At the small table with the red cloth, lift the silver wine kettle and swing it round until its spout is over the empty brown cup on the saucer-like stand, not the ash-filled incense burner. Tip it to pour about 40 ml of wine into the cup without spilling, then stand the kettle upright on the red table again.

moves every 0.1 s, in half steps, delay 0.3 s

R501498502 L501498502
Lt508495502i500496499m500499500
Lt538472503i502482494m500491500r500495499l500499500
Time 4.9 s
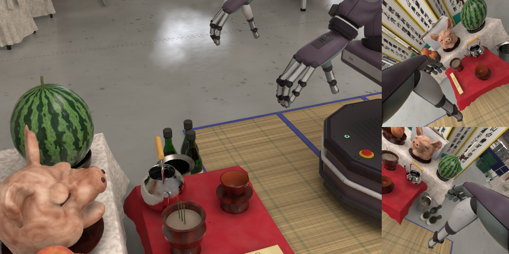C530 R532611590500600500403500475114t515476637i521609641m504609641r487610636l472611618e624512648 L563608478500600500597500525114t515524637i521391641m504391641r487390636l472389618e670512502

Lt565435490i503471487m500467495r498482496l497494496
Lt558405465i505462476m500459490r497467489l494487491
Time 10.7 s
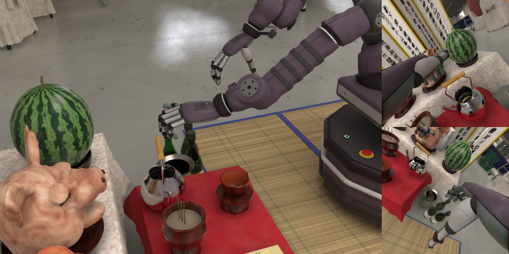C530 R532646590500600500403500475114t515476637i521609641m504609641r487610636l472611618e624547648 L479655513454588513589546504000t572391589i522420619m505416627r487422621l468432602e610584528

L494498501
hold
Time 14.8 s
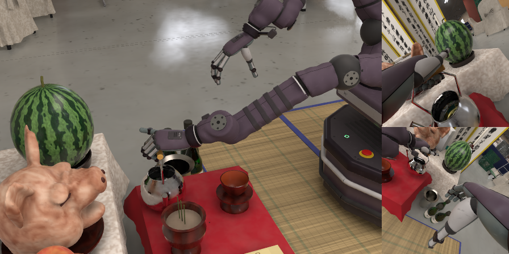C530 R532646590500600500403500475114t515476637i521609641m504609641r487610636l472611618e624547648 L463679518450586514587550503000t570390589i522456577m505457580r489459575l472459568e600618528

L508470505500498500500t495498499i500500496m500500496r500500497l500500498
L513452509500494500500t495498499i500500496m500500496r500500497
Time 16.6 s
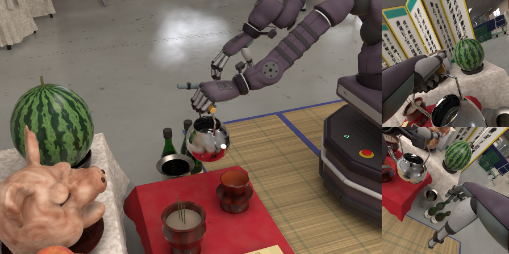C530 R532646590500600500403500475114t515476637i521609641m504609641r487610636l472611618e624547648 L498648535439579507573552544000t559386587i522457563m505459563r488460561l472461562e623580578

L491492463524484520500i500499497m500499497r500499497
R502498499 L493494462524486520500m500499497l500500499
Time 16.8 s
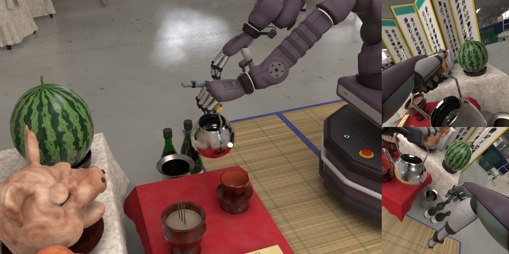C530 R532646591500600500403500475114t515476637i521609641m504609641r487610636l472611618e624547648 L498647533435575510568552551000t559386587i522458562m505460562r488460560l472461562e623580579

L495494465524488523500i501499497m500499497r500499497
L497496469521490522500m500499497l500500499e482518490
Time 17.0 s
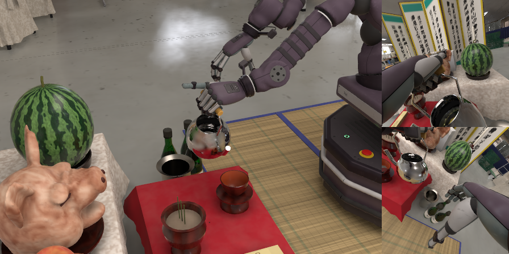C530 R532646591500600500403500475114t515476637i521609641m504609641r487610636l472611618e624547648 L497647530432572511564552557000t559386587i522458562m505460561r488461559l472462562e622582578

L499496472520490521500i500499497m500499497r500499497l500500499e484518493
L501496478515492517500i500499497m500499497e487516494
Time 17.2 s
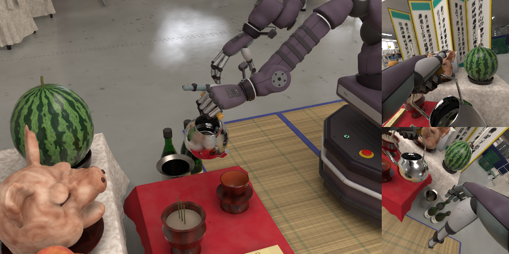C530 R532646590500600500403500475114t515476637i521609641m504609641r487610636l472611618e624547648 L496646527425565514557552564000t559386587i523459560m505461560r488461558l472462561e621583577

L501496483512494511500m500498497r499499497l500500499e489508490
Li500499498m500498497e493504493
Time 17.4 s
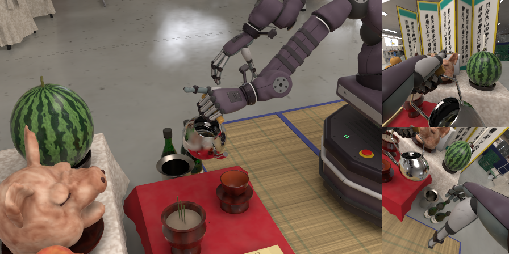C530 R532646590500600500403500475114t515476637i521609641m504609641r487610636l472611618e624547648 L495646525421559515552552568000t559386587i522459559m505461558r489462557l472462561e619584577

L501496494504498502500m500498497r500499497l500500499
Lm500498497l500500499
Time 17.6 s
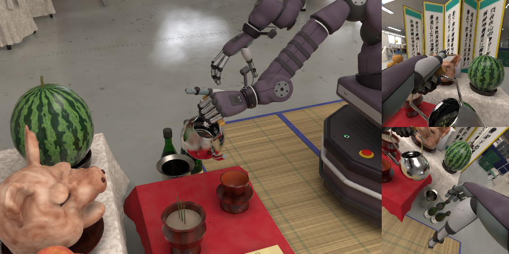C530 R532646590500600500403500475114t515476637i521609641m504609641r487610636l472611618e624547648 L495645524419557516550551570000t559386587i522460558m505462557r488462556l472463560e618585576

Lm500498497r500499497
Ll500500499
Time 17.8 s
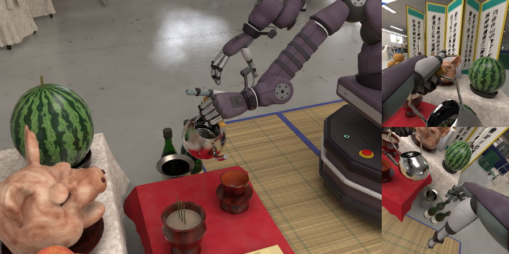C530 R532646590500600500403500475114t515476637i521609641m504609641r487610636l472611618e624547648 L495645523418556516549551571000t559386587i522460558m505462556r488463555l473463560e618586576

Lr500499497
L506498499503500501500l500500499
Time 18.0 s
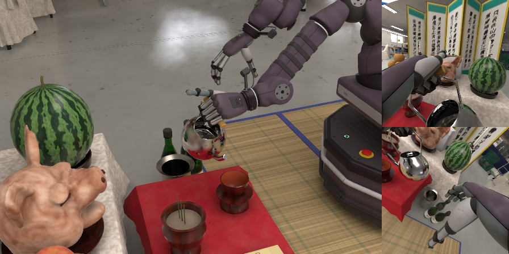C530 R532646590500600500403500475114t515476637i521609641m504609641r487610636l472611618e624547648 L495645523418555516548551571000t559386587i522460558m505462555r488463554l473463559e618586576

L516500495505502504500r500499497l500500499
L524502490507502507500
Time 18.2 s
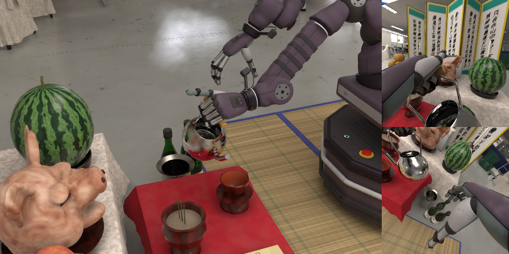C530 R532646590500600500403500475114t515476637i521609641m504609641r487610636l472611618e624547648 L495645523418555516548551571000t559386587i522460558m505462555r488463553l473463559e618586576

L530504488508502509500r500499497l500500499
L532504487510500508500
